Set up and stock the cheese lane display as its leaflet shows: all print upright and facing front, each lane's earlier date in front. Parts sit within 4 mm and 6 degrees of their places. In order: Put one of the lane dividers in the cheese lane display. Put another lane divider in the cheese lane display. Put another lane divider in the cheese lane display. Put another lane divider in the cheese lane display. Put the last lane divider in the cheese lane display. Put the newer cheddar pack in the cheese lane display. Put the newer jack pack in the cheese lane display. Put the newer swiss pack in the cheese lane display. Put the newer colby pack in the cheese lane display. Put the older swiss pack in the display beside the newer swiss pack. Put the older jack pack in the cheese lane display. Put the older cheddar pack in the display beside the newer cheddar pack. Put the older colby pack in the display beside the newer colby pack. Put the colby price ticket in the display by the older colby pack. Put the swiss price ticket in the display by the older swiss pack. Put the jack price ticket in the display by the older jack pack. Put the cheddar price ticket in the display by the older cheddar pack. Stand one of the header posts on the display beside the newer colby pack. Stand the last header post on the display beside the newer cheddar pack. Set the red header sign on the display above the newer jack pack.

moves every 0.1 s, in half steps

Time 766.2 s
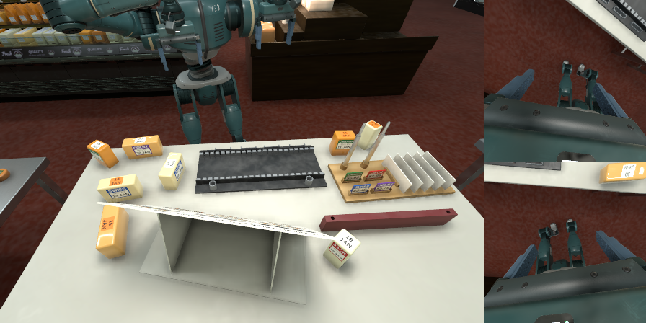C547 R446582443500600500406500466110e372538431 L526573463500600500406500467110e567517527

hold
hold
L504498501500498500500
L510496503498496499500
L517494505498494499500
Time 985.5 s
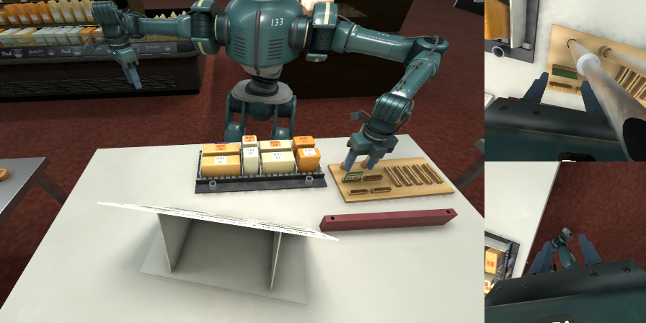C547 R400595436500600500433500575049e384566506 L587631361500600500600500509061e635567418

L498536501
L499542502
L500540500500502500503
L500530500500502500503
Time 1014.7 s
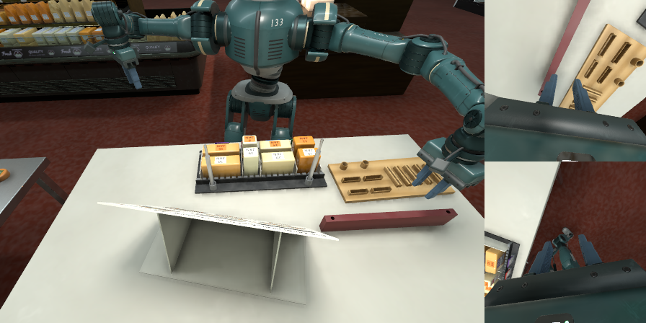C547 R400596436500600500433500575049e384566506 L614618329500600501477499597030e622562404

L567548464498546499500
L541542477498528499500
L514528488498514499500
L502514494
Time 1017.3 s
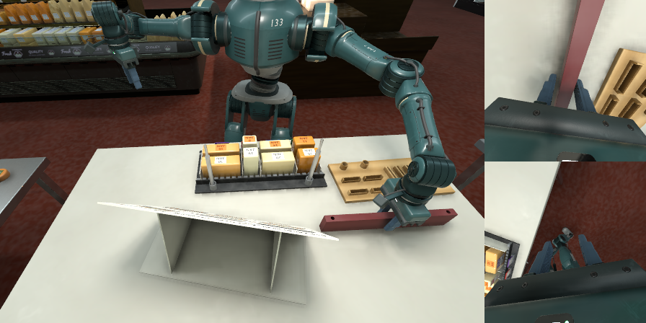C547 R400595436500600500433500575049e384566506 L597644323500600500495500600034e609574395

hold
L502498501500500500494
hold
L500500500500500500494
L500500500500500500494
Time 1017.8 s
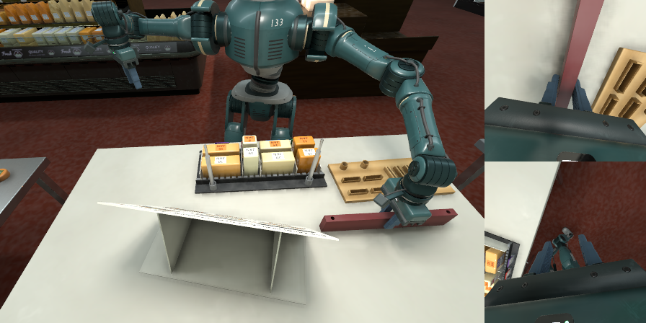C547 R400595436500600500433500575049e384566506 L597644323500600500495500600025e609574395

L500500500500500500494
L500500500500500500494
L500500500500500500494
hold
L500492500
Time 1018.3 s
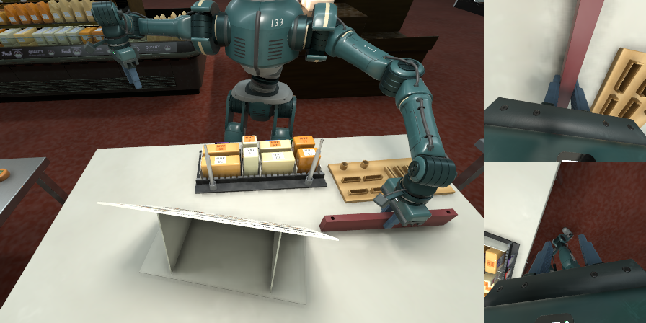C547 R400595436500600500433500575049e384566506 L597644323500600500495500600020e609574395

L498478499
L486456504
L466436515
L445426523e520460510
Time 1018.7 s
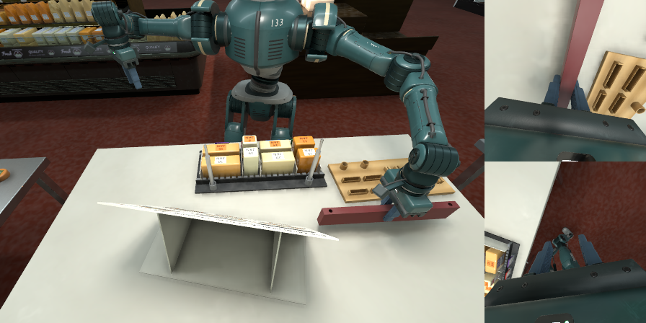C547 R400595436500600500433500575049e384566506 L594637324500600500495500600020e612570396

L430428531e515458507
L421436534
L418442536
L416444535
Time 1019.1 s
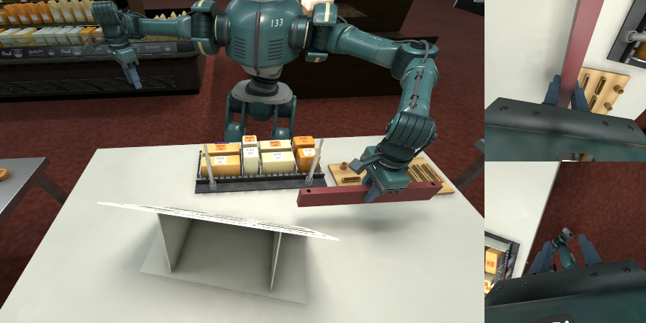C547 R400595436500600500433500575049e384566506 L576621332500600500495500600020e613563397

L414442536
L414442536
L416442537e474472488
L416442535e469468486
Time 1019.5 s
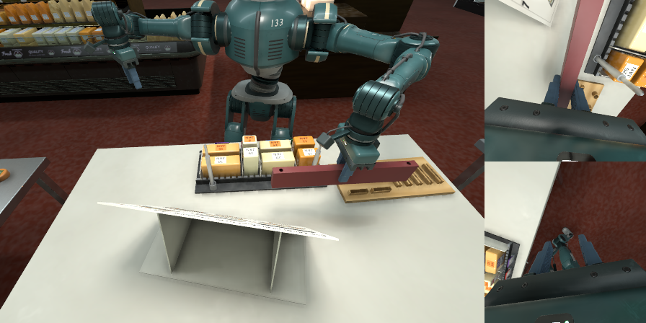C547 R400595436500600500433500575049e384566506 L558609339500600500495500600020e609559395

L416442535e463470484
L416444537e460472486
L416442537
L416442535
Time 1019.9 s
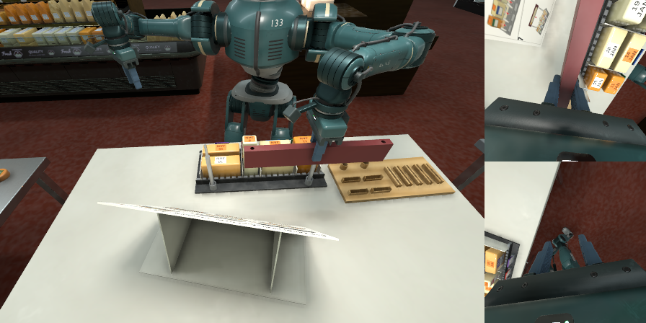C547 R400596436500600500433500575049e384566506 L540597347500600500495500600020e601552392

L416442535
L416444535
L416446537e440466492
L416458537e439470494
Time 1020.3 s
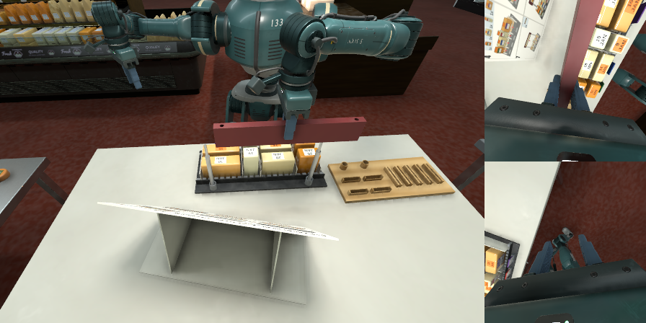C547 R400595436500600500433500575049e384566506 L525587353500600501495499600020e589546389

L416482537e437484493
L433506528e452500494
L464524516e478508495
L490524505499500502500
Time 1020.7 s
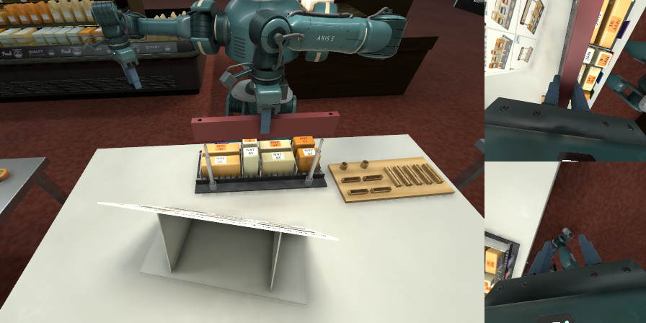C547 R400596436500600500433500575049e384566506 L511588359500600501496499600020e579545388

L500514500
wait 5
L500500500
hold
hold
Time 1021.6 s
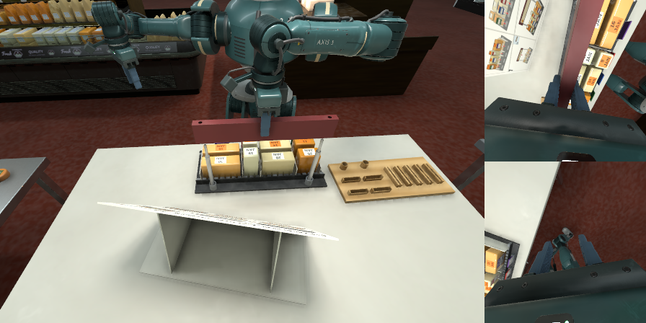C547 R400595436500600500433500575049e384566506 L511589359499600500495500600020e580546388

hold
L503504505499500498500
L503508505
L503506505
hold
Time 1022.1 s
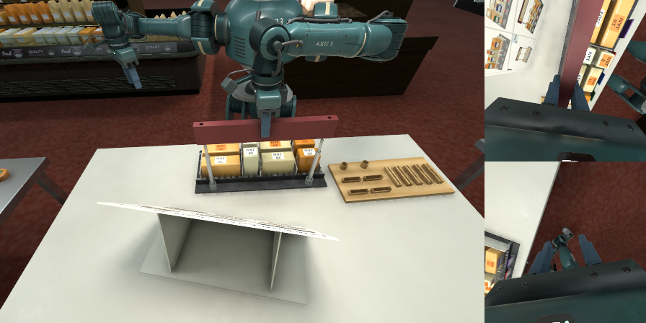C547 R400595436500600500433500575049e384566506 L512591360501600500495500600020e580546388

hold
hold
L498502499502500501500
L496508499
L498512499
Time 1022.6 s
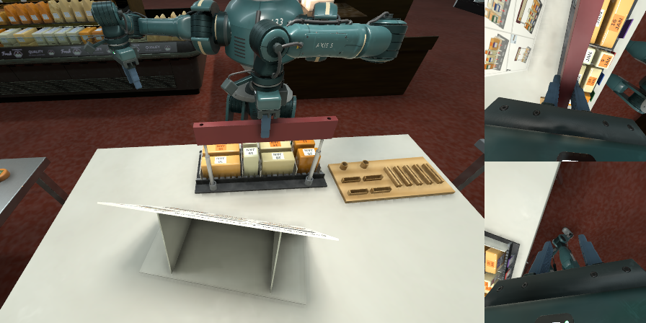C547 R400595436500600500433500575049e384566506 L511591360500600501495499600020e580547388

L500512500
L500510500
L500510500
hold
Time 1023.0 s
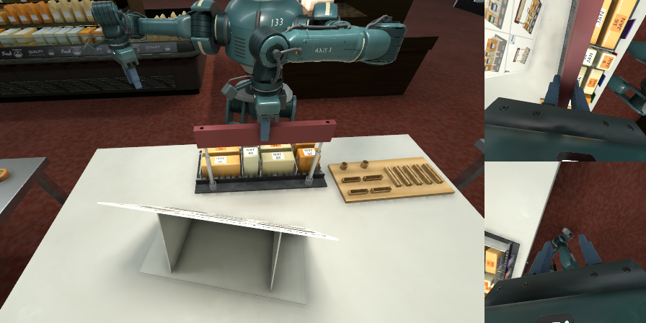C547 R400595436500600500433500575049e384566506 L511594360500600501495499600020e580548387

hold
hold
L499508502
L499518502
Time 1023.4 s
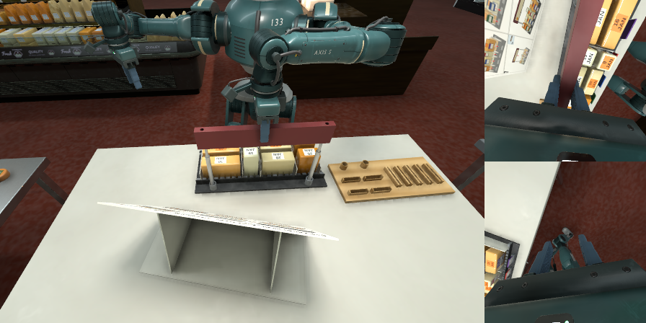C547 R400595436500600500433500575049e384566506 L511596360500600501495499600020e580549387

L500526500
L501528498
L500528500
L499524502
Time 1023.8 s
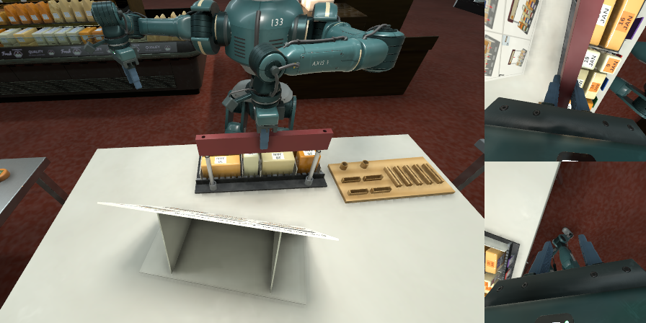C547 R400595436500600500433500575049e384566506 L511602360500600501495499600020e581552387

L500518500
L502514501
hold
hold
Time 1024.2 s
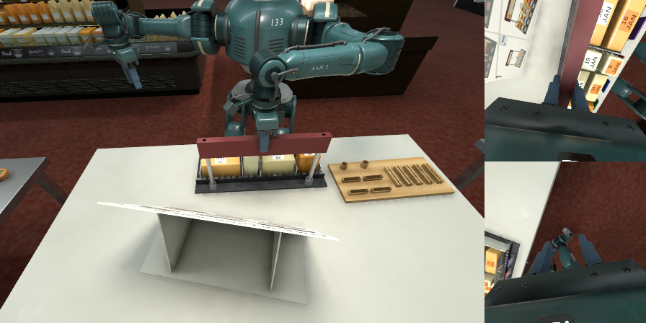C547 R400595436500600500433500575049e384566506 L511604360500600501495499600020e581553387

L500500500
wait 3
L500502500500500500540
hold
hold
